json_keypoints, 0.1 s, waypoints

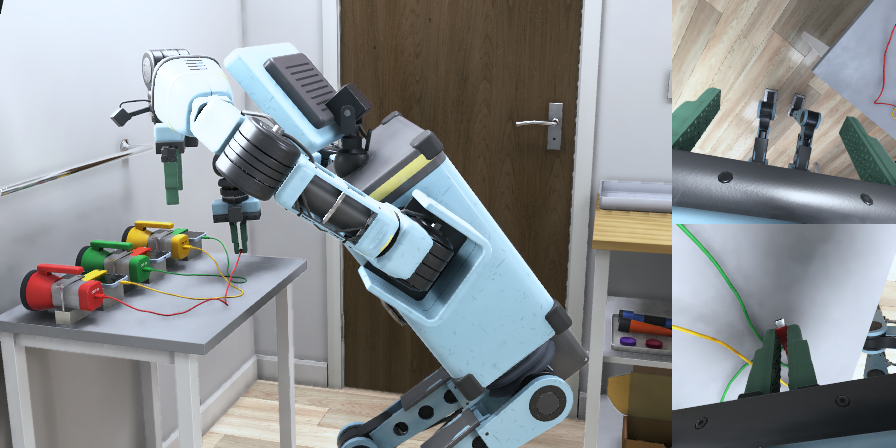R 381 -422 66, -6 -1 -100, -99 11 6, 8. L 491 106 322, 0 0 -100, 0 -100 0, 110. Base. Camera 381 1585 621, -11 -96 -24, -99 12 -1
{"right": {"points": [388.0, -420.8, 186.1, 394.6, -423.6, 65.5, 366.6, -420.6, 67.2]}, "left": {"points": [491.1, 105.9, 442.2, 491.3, 40.9, 322.2, 491.2, 170.9, 322.2]}, "base": [0.0, 0.0, 0.000]}

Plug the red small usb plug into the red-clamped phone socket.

{"right": {"points": [414.6, -409.9, 200.5, 411.5, -413.5, 80.2, 391.8, -415.7, 82.5]}, "left": {"points": [491.2, 106.0, 442.2, 491.3, 41.0, 322.2, 491.2, 171.0, 322.1]}, "base": [0.1, 0.4, 0.000]}
